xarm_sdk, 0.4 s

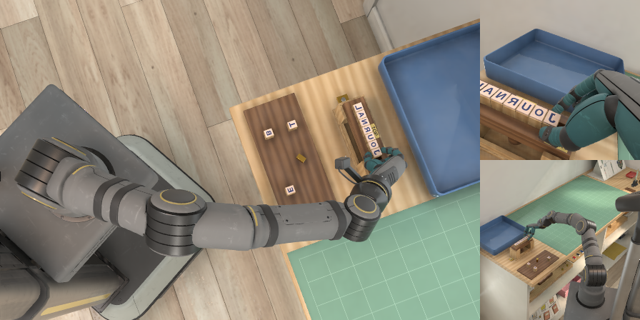R 488 -404 94, 27 44 -86, 86 -51 1, 10, tips 13 23 105, 13 55 105, 5 38 53. Base. Camera 162 -346 1319, 11 11 -99, 66 -75 -1
arm.set_servo_cartesian([487.9, -404.4, 93.6, 179.3, -31.0, 59.4])
arm.set_gripper_position(108)
arm.move_thumb(13.5, 23.5, 104.6)
arm.move_index(13.4, 55.1, 105.5)
arm.move_middle(5.3, 37.6, 52.8)
base.move(0.0, 0.0, 0.0)

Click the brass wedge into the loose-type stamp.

arm.set_servo_cartesian([465.4, -378.6, 122.8, 188.5, -26.2, 48.3])
arm.set_gripper_position(197)
arm.move_thumb(12.4, 17.7, 104.6)
arm.move_index(12.4, 60.6, 105.5)
arm.move_middle(5.3, 37.0, 60.6)
base.move(0.1, 0.0, 0.0)
